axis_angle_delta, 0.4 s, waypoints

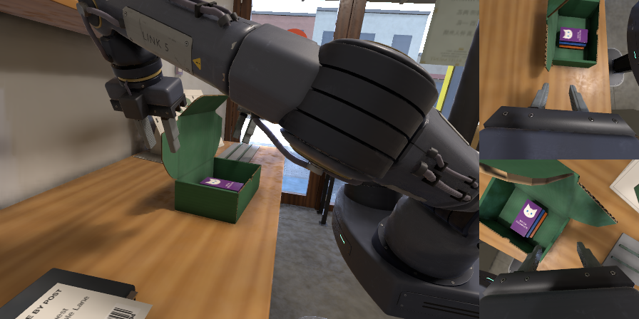R 478 -137 971, 25 17 -95, 54 -84 -1, 70. L 569 208 1011, -5 -44 -90, -99 11 0, 40. Base. Camera 355 634 1125, 15 -95 -28, -98 -18 9

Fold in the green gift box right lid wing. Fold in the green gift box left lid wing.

right position: 1.1 -6.2 1.8; rotation: 0.06 0.00 1.00 25.9
left position: 0.0 0.0 0.0
base: 0.0 0.0 0.0
